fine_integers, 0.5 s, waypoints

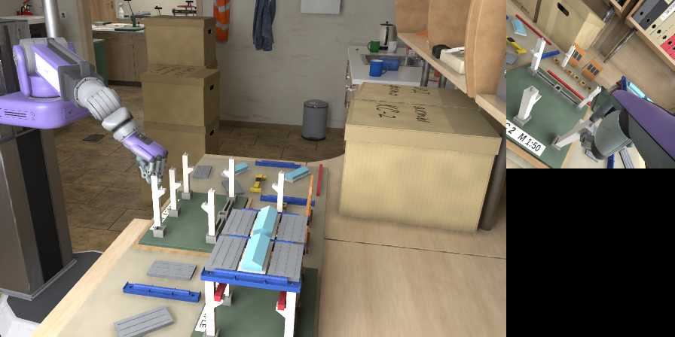R 608 -305 197, 0 0 -100, 99 11 0, 0, tips 15 33 122, 16 59 122, 7 32 70, -8 28 65, -16 31 57. Base. Camera 1152 -1245 673, -26 89 -38, 96 29 2
60773,-30509,19734,-20920,-23424,-38,0,1500,3326,12164,1638,5883,12164,691,3250,6958,-773,2804,6490,-1646,3090,5679,0,0,0

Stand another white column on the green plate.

60838,-30359,19700,-20923,-23425,-31,0,1768,4929,11560,1888,4314,11669,689,3216,7015,-800,2809,6386,-1661,3016,5816,-3,6,1
